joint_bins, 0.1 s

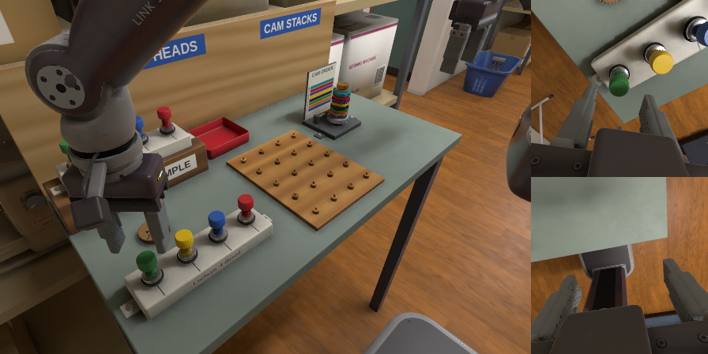R joints -6 10 14 131 0 26 6, 332 -159 212, 0 0 -100, 0 -100 0, 94. L joints 47 48 25 56 0 50 -90, 410 563 121, -1 0 -100, -68 -73 1, 50. Torso joints 832. Base. Camera 87 637 454, 58 -53 -62, -67 -74 1

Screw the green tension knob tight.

128 128 128 128 128 128 128 255 131 117 130 137 128 129 125 135 128 128 128 128
